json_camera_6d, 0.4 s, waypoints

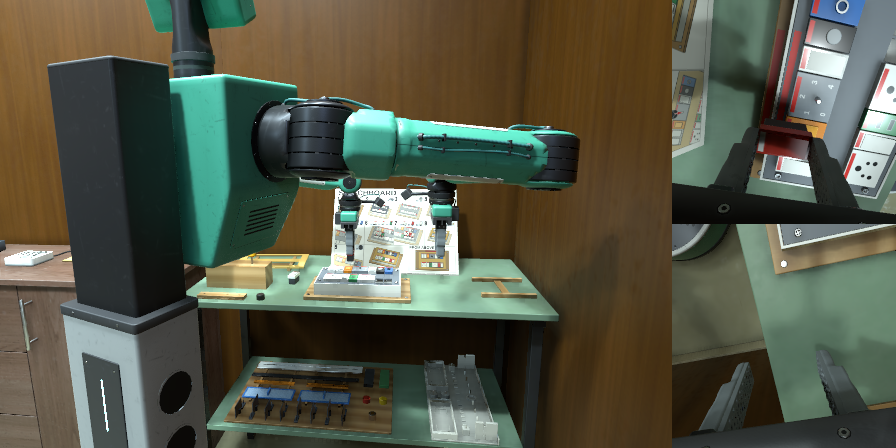R 273 65 1199, 1 98 19, 15 -19 97, 56. L 44 75 1400, 1 98 20, -11 20 -97, 44. Base. Camera 459, -2 -98 -20
{"right": {"position": [0.273, 0.065, 1.199], "rotation": [-0.989, -0.019, 0.150, 0.150, -0.186, 0.971], "gripper": 0.056}, "left": {"position": [0.044, 0.075, 1.400], "rotation": [0.993, 0.009, -0.115, -0.114, 0.198, -0.973], "gripper": 0.044}, "base": [0.000, 0.000, 0.000]}

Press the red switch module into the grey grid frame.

{"right": {"position": [0.273, 0.065, 1.200], "rotation": [-0.989, -0.019, 0.150, 0.150, -0.187, 0.971], "gripper": 0.056}, "left": {"position": [0.107, 0.093, 1.307], "rotation": [0.992, 0.011, -0.127, -0.126, 0.201, -0.971], "gripper": 0.028}, "base": [0.000, 0.000, 0.000]}
